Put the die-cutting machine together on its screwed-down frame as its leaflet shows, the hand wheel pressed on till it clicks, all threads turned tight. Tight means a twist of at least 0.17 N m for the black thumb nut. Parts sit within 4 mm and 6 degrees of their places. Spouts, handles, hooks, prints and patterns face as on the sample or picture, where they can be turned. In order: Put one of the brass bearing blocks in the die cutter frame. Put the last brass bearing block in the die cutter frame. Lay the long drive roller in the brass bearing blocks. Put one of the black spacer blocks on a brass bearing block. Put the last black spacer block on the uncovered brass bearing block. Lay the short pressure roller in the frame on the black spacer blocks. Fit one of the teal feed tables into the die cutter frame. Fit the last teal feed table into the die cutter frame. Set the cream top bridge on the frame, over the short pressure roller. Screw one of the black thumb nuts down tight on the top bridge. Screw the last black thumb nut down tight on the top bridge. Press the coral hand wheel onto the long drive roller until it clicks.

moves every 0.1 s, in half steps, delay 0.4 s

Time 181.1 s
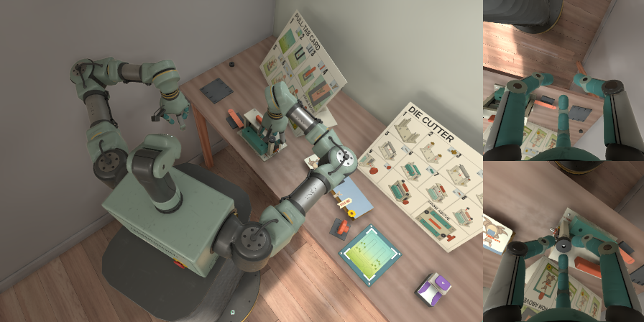C561 R525744411500600500432500573033t500475647i521512646m478512647e567698356 L438727418500600500400500505039t500527647i523487647m476486646e370682429

R501498496500354500500
R499498496500352500500
R502496498500352500500
R500496498500352500500
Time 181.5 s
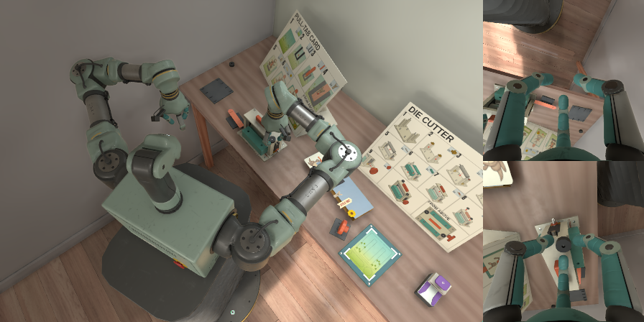C561 R525744411500600500400500498036t500474647i523513646m477513647e568691356 L438727418500600500400500505039t500527647i523487647m476486646e370682429

R502496498500354500500
R499498496500354500500
R501498496498354500500
R499498496498352500500
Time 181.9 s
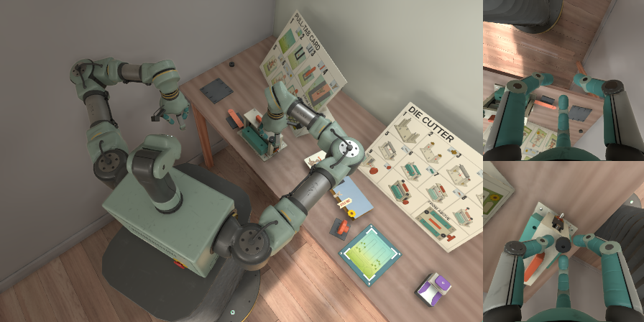C561 R525744411500600500434500425036t500474647i523513646m477513647e569685355 L438727418500600500400500505039t500527647i523487647m476486646e370682429

R502498498500352500500
R502498498500352502500e496482501
R502496498500352502500
R501496496500354500500
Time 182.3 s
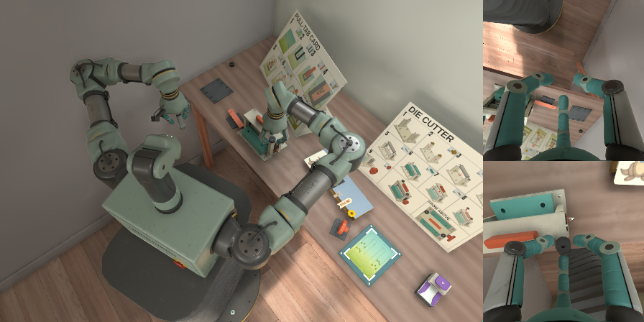C561 R525744411500600500511500401036t500474647i523513646m477513647e568680355 L438727418500600500400500505039t500527647i523487647m476486646e370682429

R502496498500354500500
R499498496500354500500
R500498498500352500500
R500498498500352500500
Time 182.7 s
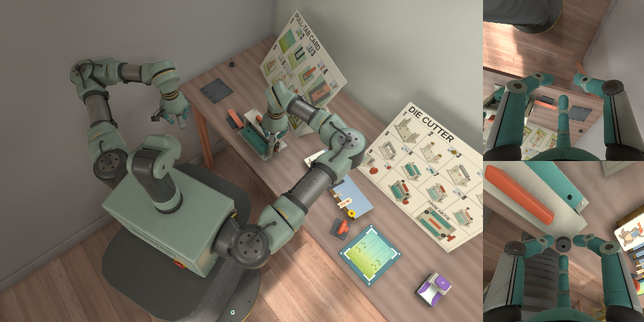C561 R525744411500600500582500442036t500474647i523513646m477513647e567676355 L438727418500600500400500505039t500527647i523487647m476486646e370682429

R502498498500352500500
R501498496500352500500
R501498496498354500500
R500496498498360500500
